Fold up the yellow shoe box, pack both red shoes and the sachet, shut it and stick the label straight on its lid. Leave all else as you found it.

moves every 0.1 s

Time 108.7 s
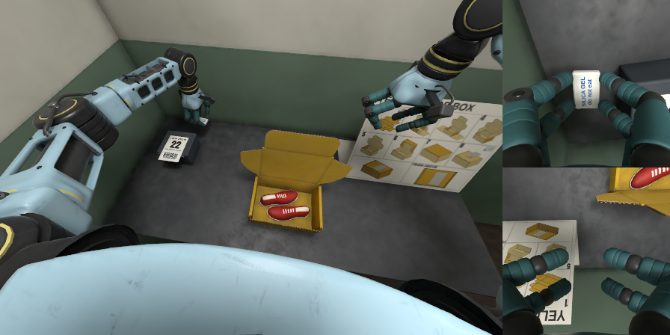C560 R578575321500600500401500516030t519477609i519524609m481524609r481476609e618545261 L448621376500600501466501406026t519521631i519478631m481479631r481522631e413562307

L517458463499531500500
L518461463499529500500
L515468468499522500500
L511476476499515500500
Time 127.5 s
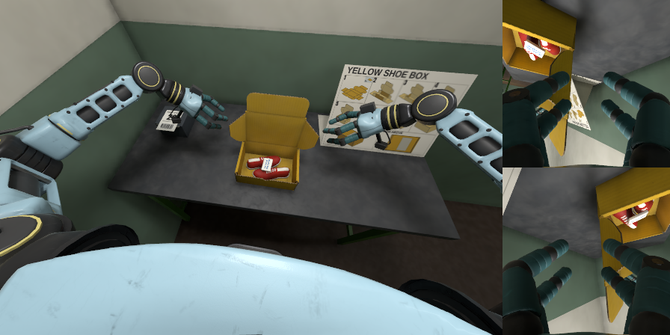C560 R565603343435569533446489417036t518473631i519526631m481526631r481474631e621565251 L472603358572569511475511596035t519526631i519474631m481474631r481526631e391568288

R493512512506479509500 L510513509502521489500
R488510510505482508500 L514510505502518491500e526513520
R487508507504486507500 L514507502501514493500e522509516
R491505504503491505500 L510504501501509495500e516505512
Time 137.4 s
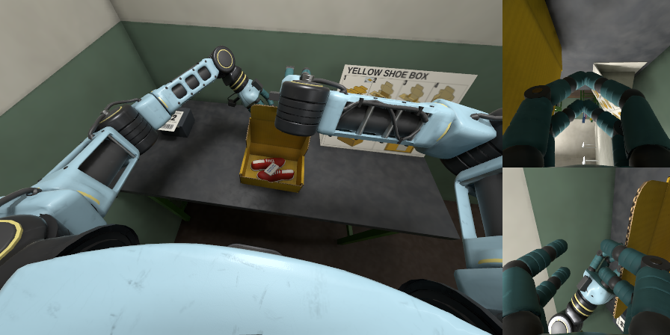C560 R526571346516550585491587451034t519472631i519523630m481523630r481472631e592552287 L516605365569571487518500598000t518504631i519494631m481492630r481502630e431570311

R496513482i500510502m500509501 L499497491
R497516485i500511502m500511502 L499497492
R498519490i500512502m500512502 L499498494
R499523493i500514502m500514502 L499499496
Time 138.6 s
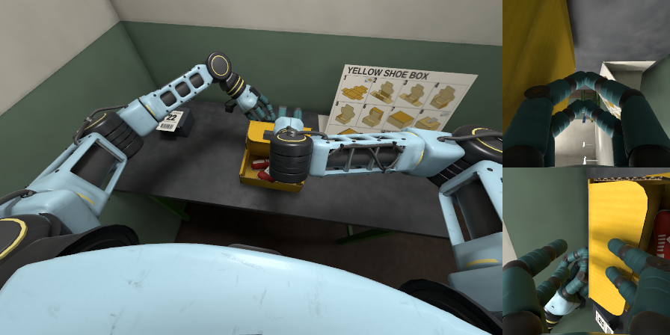C560 R523589332515556581490583445042t519472631i519530632m481531631r481472631e591560287 L514603355569571488518499598000t518504631i519494631m481492629r481502630e422572307

R495530475486500503500m500500501 L494506468
R496532478485500503500t500498500i500503500m500503500r500498500 L495509468
R496534482483500503500i500504500 L495512471
R497535486483500503500t500498500 L495514474
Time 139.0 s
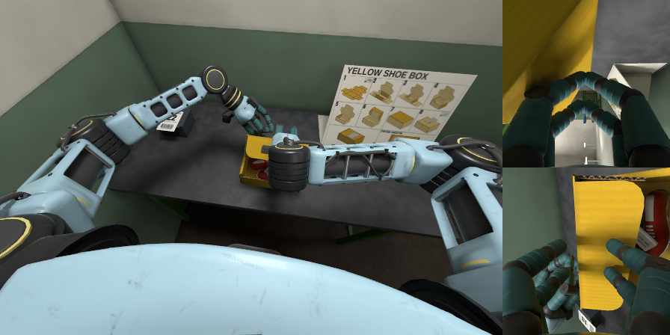C560 R522599324513569571488573432042t519471631i519530631m481530631r481471631e591565286 L512606345569571488518499598000t518504631i519494631m481492629r481502630e415574304

R498534489484500503500 L496515478
R499533492485500503500t500497500i500505500m500505500r500497500 L497515481
R500530495487501503500 L497514484
R500529497487501502500i500502500 L498513486
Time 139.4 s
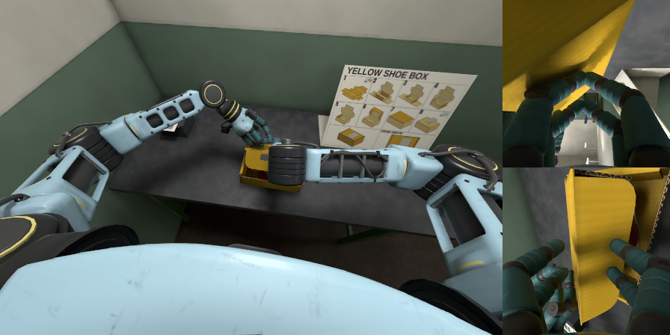C560 R521610321511581558485559421049t519469631i519534631m481533631r481469631e591570284 L511611339570571488518500598000t518504631i519494631m481492629r481502630e411576301

R500526497489500502500 L498512489
R500523498490500502500i500499500 L499511490
R500516498i500497500m500498501 L499508493
Rm500496500 Li500531479
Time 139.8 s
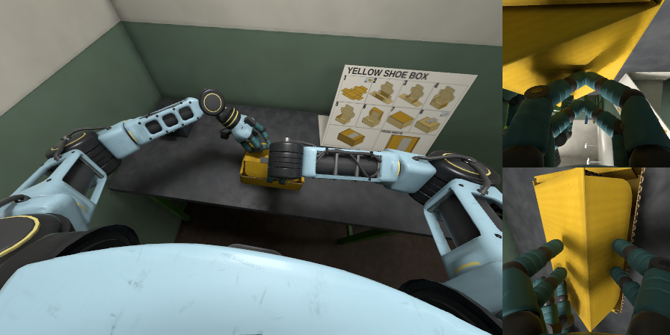C560 R521618320509587548484549414051t519468631i519536631m481537631r481468631e592573283 L510614336570571488518499598000t518504631i519495631m481492629r481502630e409577299

Ri500496499m500495500
Ri500495499m500494500
Rm500493500 L500501498
Ri500495500m500493500
R500498498i500495500m500492500 L500502498
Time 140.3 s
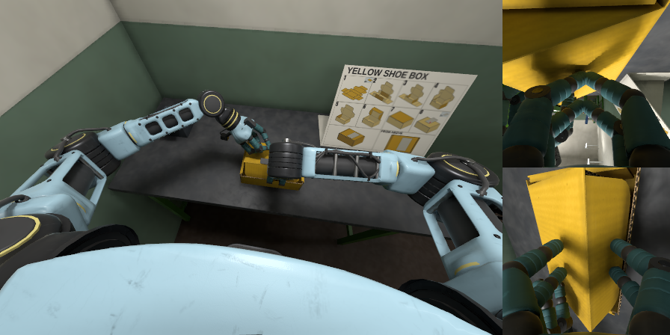C560 R521619320509588547484548414049t519468631i519534631m481536631r481468631e592573283 L510615336570571487518499598000t518504631i519495631m481492629r481502630e409577299

R499496492i500495500 L500503496
R498492486i500495500m500492499 L499505495
R498487480m500492499 L499507493
R501481478i500501500m500499499 L499510493
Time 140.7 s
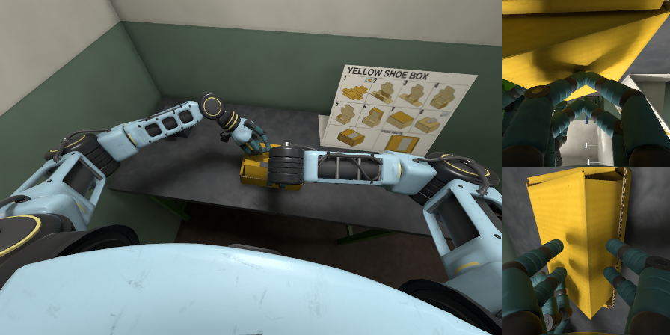C560 R520616315509587548484549414045t519468631i519529631m481528631r481468631e592573282 L510616334569571487518500598000t518504631i519495631m481492629r481502630e408578298

R505473479i500503500m500503500e505489502 L499511493
R510468484e510476503 L499512494
R514464489e515464503 L499511494
R515466494m500502500e516462501 L500510495
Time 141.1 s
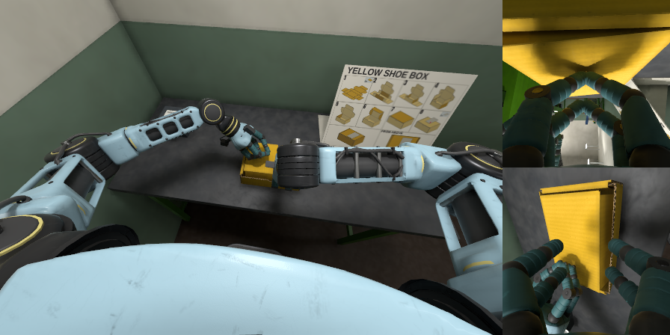C560 R524606310509587548484549414047t519468631i519532631m481531631r481468631e594567283 L510620333569571487518500598000t518504631i519495631m481492629r481502630e408579297

R514471498e512469499 L500508496
R510480501 L500506497
R506488501 L500504498
hold
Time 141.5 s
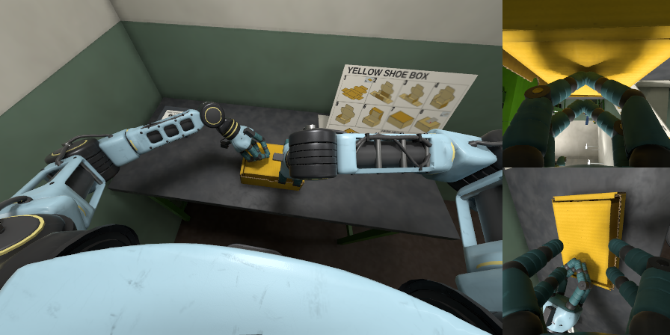C560 R527600311509587548484549414048t519468631i519532631m481532631r481468631e598559283 L509622332569571487518500598000t518504631i519495631m481492629r481502630e408580297

hold
hold
hold
R504501507496500501500t500505500i500495500m500495500r500505500 L500494498
R508503516492500502500 L500487498
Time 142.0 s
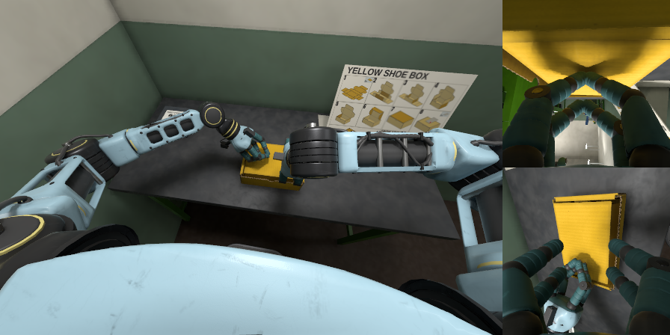C560 R527600311509588547484548414046t519469631i519531631m481532631r481469631e598558283 L509622332569571487518500598000t518504631i519495631m481492629r481502630e408580297

R516505532486500503500 L500480499t500482489i500528482m500523486r500476484e498491504
R522507546480500504500t500505500i500495500m500495500r500505500 L498477500501500500500t500480488i500530480m500525485r500475482e496488504
R527509558476501505500t500505500i500495500m500495500r500505500 L489475503504498501500i500531479m500526484r500474481
R530510564474501506500i500495500m500495500 L477474507509496502500r500474482
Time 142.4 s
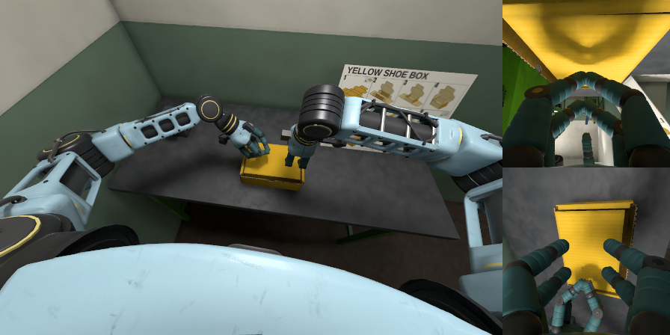C560 R533602324506596528482529406034t519475631i519525631m481526631r481475631e600558281 L508615332569571489518499598000t518504631i519495631m481492629r481502630e406576298

R530511564476501506500t500504500i500495500m500495500r500505500 L461480512515494503500t500488493i500521487m500518490r500483489
R528510560480501505500t500504500i500495500m500495500r500504500 L449488515520492504500t500504498i500501496m500501498r500503498
R523508548486500503500t500504500i500495500m500495500r500504500 L442495516523491505500t500515500i500486499m500489501r500518501
R517506535492500502500t500504500i500496500m500495500r500504500 L442498516523491506500t500515501i500484501m500488502r500518502
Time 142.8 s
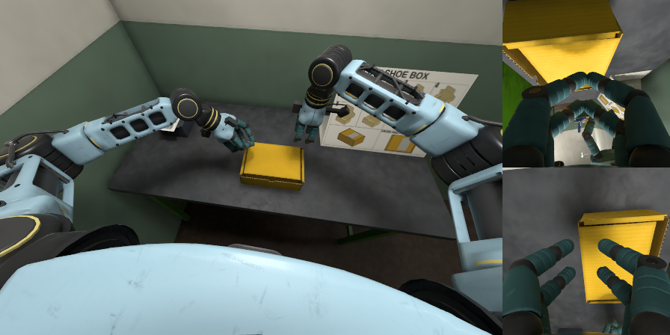C560 R542606343501600502480502402023t519480631i519520631m481520631r481479631e593558285 L494610337566574509510480597000t518509630i519493629m481490629r481506629e394570290

R511504520t500504500i500496500m500496500r500504500 L451499513520493505500i500486502m500489502r500515502
Rt500504500i500496500m500496500r500504500 L464500510515495504500
Rt500504500i500496500m500496500r500504500 L479500506t500502500i500497500
Rt500504500i500496500m500496500r500504500
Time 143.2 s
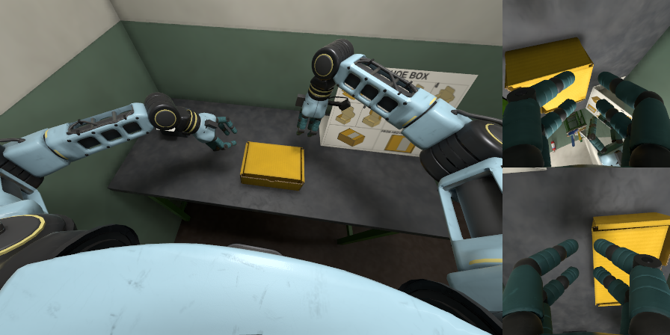C560 R545607349500600499480499402014t519485631i519515631m481515631r481484631e591558287 L480610342562574527505462592024t518520631i519480631m481480631r481520631e385565281

Rt500504500i500496500m500496500r500504500
Rt500504500i500496500m500496500r500504500
Rt500504500i500496500m500496500r500504500
Rt500504500i500496500m500496500r500504500
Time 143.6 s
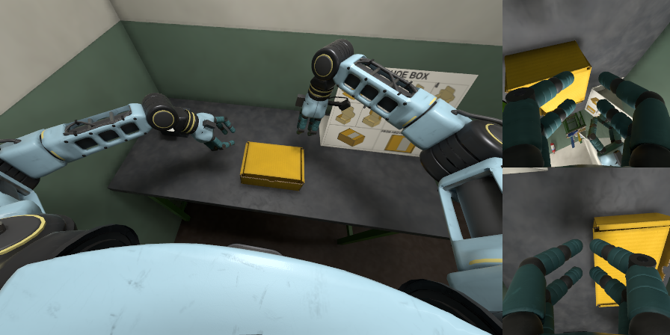C560 R545607349500600500480500402005t519489631i519511631m481511631r481488631e591558287 L479610342561574528505461592025t518521631i519479631m481479631r481521631e385565280

Rt500504500i500496500m500496500r500499500
Rt500504500i500496500m500496500
Rt500501500i500499500m500499500r500501500 L502499499
Rt500505497i500491496m500492496r500511496
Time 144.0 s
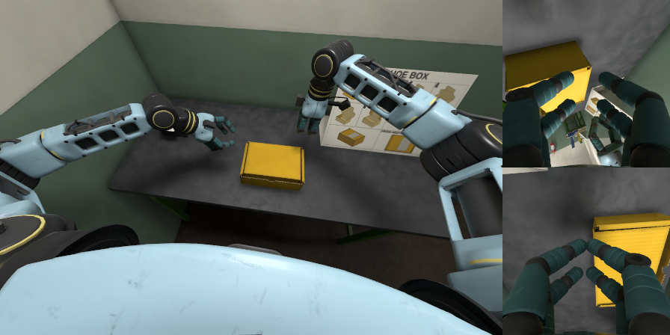C560 R545607349500600500480500402000t518493631i519508631m481507631r481488631e591558287 L479610342561574528505461592025t518521631i519479631m481479631r481521631e385565280

Rt500512494i500481490m500482490r500522490
Rt500519489i500472482m500473483r500529483
Ri500472482m500473483r500527483
hold
Ri500473482m500474483
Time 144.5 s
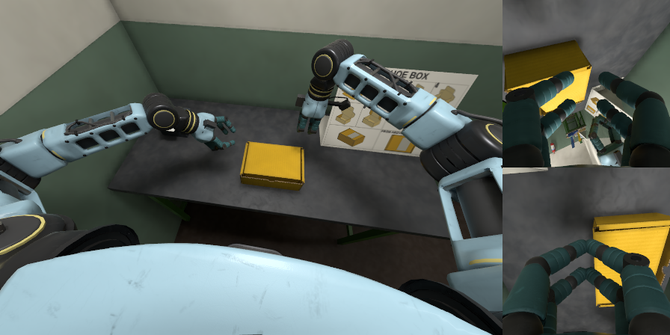C560 R545607349500600500480500402000t518495630i519505630m481504630r481494629e591558287 L480610342561574528505461592025t518521631i519479631m481479631r481521631e385565281

B496497501
B487490502
B476481504
B471477504
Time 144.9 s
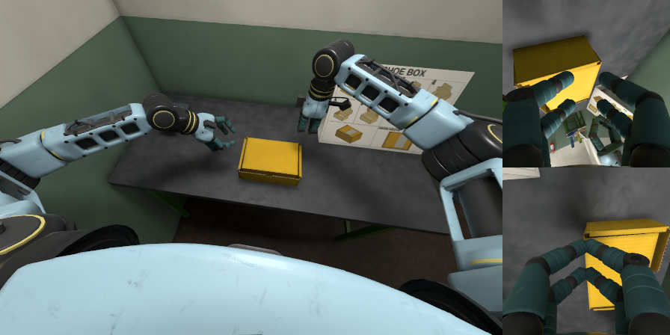C560 R545607347500600499480499402000t518495630i519505630m481504630r481494629e592558285 L480611341561574528504462592025t518521631i519479631m481479631r481521631e386564278

B475480504
B486489502
hold
hold
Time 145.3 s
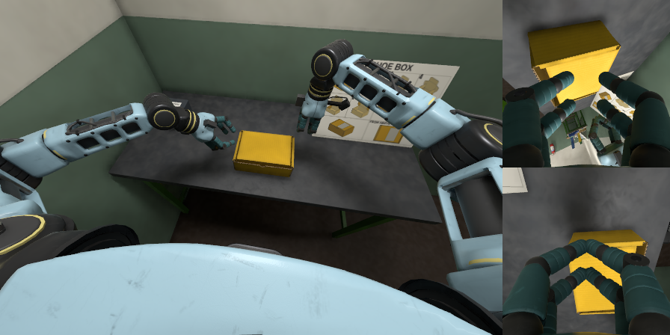C560 R545607349500600500480500402000t518495630i519505630m481504630r481494629e590558288 L479610343561574528505461592025t518521631i519479631m481479631r481521631e385565282

L497502502500500500500
hold
hold
hold
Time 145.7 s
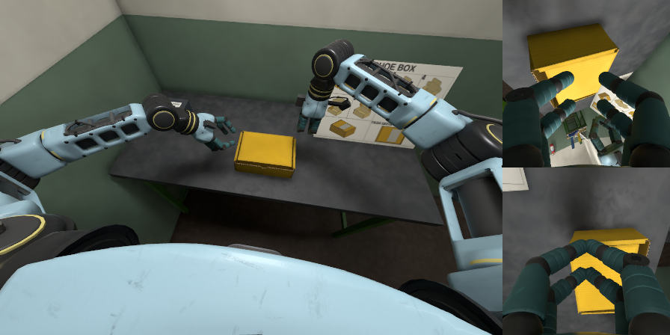C560 R545607349500600500480500402000t518495630i519505630m481504630r481494629e591558288 L480610342561574529505461592025t518521631i519479631m481479631r481521631e385565281

hold
hold
hold
hold
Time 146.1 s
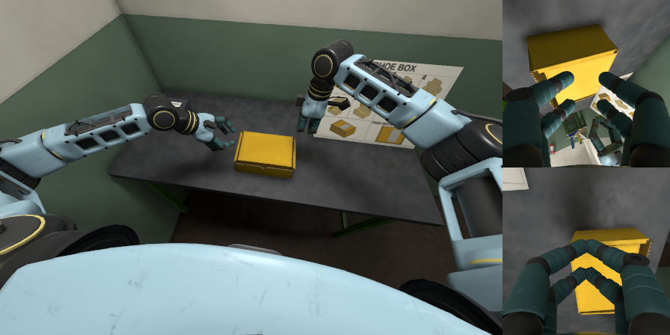C560 R545607348500600500480500402000t518495630i519505630m481504630r481494629e591558287 L480610342561574528505461592025t518521631i519479631m481479631r481521631e385565280

hold
hold
hold
L493501502503499501500
L483502505507497502500
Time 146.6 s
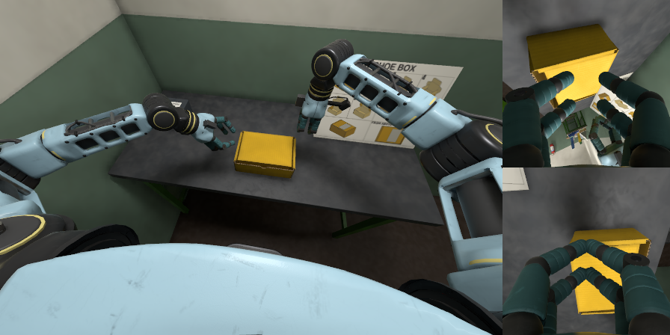C560 R545607349500600500480500402000t518495630i519505630m481504630r481494629e591558287 L480610342561574528505461592025t518521631i519479631m481479631r481521631e385565280

L467505509512495505500
L453508514517493507500
L441510518521491509500
L435511521524490510500
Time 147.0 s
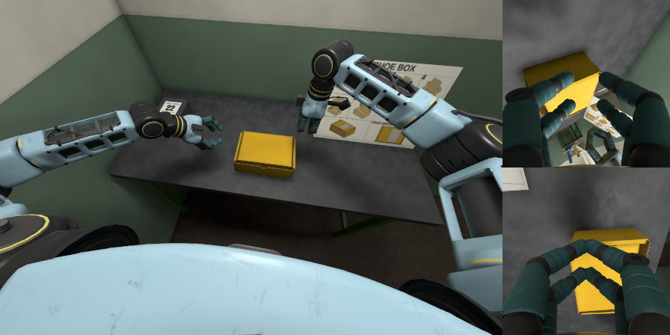C560 R545607349500600500480500402000t518495630i519505630m481504630r481494629e591558287 L466613347553572545501446584025t518521631i519479631m481479631r481521631e380560273

L432511522525489511500
L432512522525489512500
L431512521524488513500
L432513521523488513500
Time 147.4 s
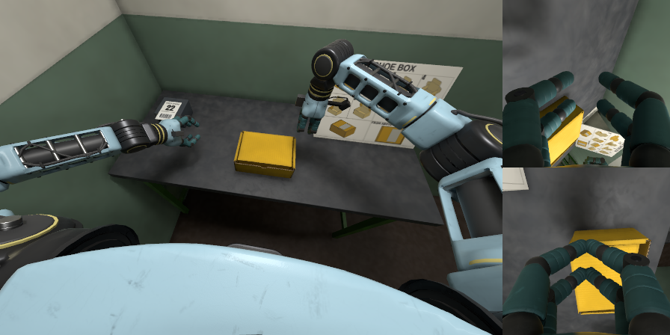C560 R545607349500600500480500402000t518495630i519505630m481504630r481494629e591558287 L446616355540563567500427569025t518521631i519479631m481479631r481521631e376553264

L432512521522488513500
L433512521521489513500
L435511521517491511500
L439511520513493508500
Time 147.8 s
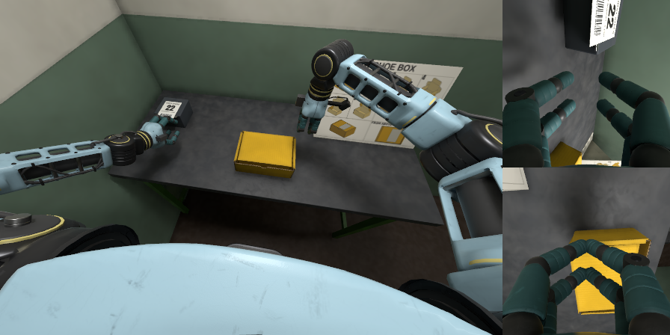C560 R545607349500600500480500402000t518495630i519505630m481504630r481494629e591558287 L420621364520548585505412548025t518521631i519479631m481479631r481521631e375552262

L449509517508495505500
L462506512
L477503507
hold
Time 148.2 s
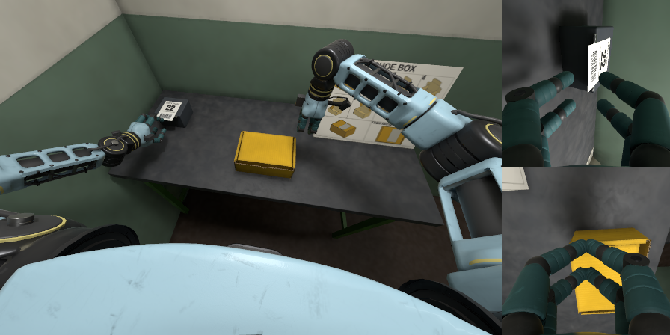C560 R545607349500600500480500402000t518495630i519505630m481504630r481494629e591558287 L406623369515543589507410542025t518521631i519479631m481479631r481521631e376553262

hold
hold
hold
L501503504
L502506511
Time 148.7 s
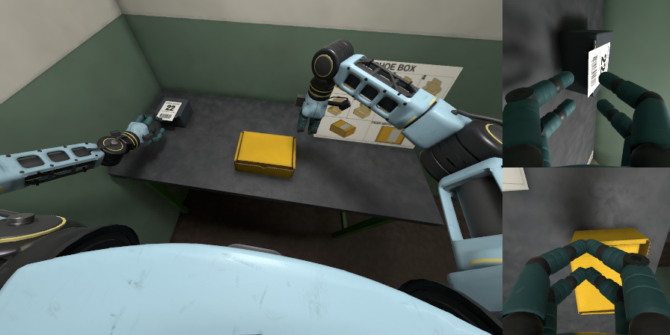C560 R545607349500600500480500402000t518495630i519505630m481504630r481494629e591558287 L405624369514543589507410542025t518521631i519479631m481479631r481521631e376554263

L503509520501500500500
L504510525
L505508526
L505505523
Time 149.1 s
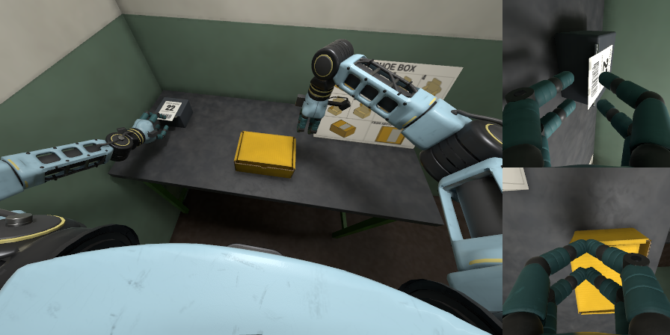C560 R545607349500600500480500402000t518495630i519505630m481504630r481494629e591558287 L406627377515542590507409542025t518521631i519479631m481479631r481521631e378560267

L504501517
L503500511t500495500i500505500m500505500r500495500
L501499506
L501499502t500495500i500505500m500505500r500495500
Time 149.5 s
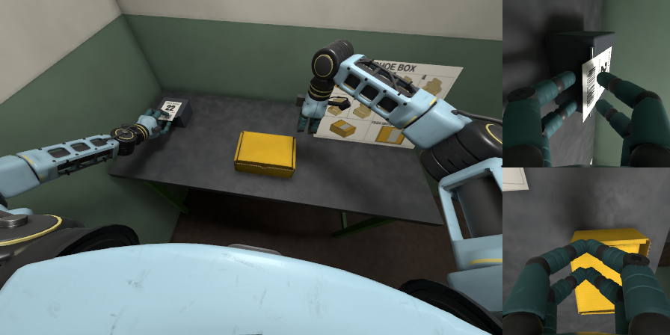C560 R545607349500600500480500402000t518495630i519505630m481504630r481494629e591558287 L407627382514542590507409542019t518518631i519482631m481482631r481518631e380563270

Lt500495500i500505500m500505500r500495500
Lt500495500i500505500m500505500r500495500
Lt500495500i500505500m500505500r500495500
Lt500495500i500505500m500505500r500495500
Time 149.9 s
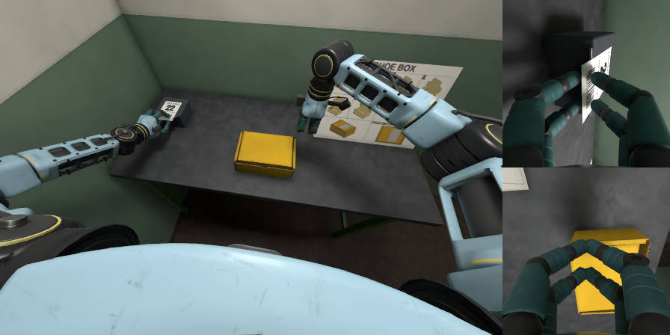C560 R545607349500600500480500402000t518495630i519505630m481504630r481494629e591558287 L407627382514542590507409542008t518512631i519487631m481487631r481513631e380563270

Lt500495500i500505500m500505500r500495500
Lt500495500i500505500m500505500r500495500
Lt500495500i500505500m500505500r500495500
Lt500499500i500503500m500503500r500497500
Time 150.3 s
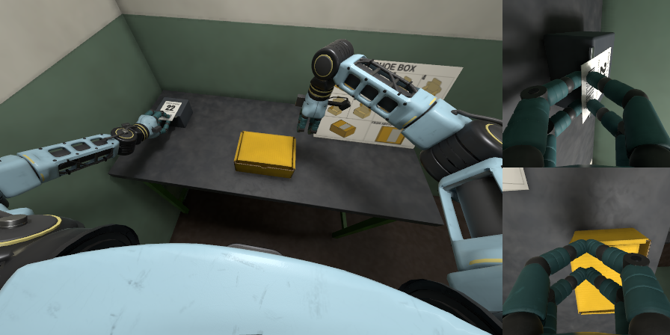C560 R545607349500600500480500402000t518495630i519505630m481504630r481494629e591558287 L407627382514542590507409541000t518507632i519491631m481492631r481508632e380563270

Lt500492496i500512494m500512494r500488494
Lt500485491i500522486m500523486r500478486
Lt500479487i500529480m500530479r500470479
Lt500481488i500527482m500528481r500472481
